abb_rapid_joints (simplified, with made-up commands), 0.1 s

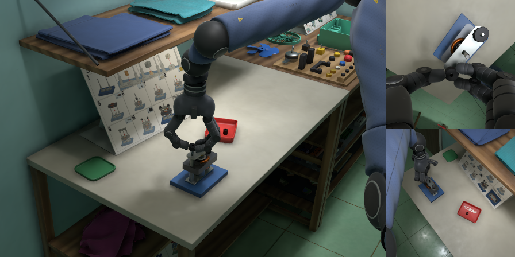R joints 3 132 -1 120 -67 35 -50, 519 -572 136, 1 0 -100, -100 6 -1, 15, tips 0 -20 158, 15 18 160, -15 17 160. Torso joints 371. Base. Camera 592 629 904, -5 -86 -50, -100 4 3
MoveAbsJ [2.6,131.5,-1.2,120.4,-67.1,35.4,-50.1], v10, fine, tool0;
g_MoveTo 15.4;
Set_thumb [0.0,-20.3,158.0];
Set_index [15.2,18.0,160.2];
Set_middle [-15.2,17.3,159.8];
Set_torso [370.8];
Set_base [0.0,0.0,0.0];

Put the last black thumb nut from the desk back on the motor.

MoveAbsJ [2.6,131.5,-1.1,120.4,-67.1,35.4,-50.1], v10, fine, tool0;
g_MoveTo 0.3;
Set_thumb [0.0,-16.8,156.7];
Set_index [15.2,13.1,158.0];
Set_middle [-15.2,12.4,157.6];
Set_base [-0.1,0.0,0.0];
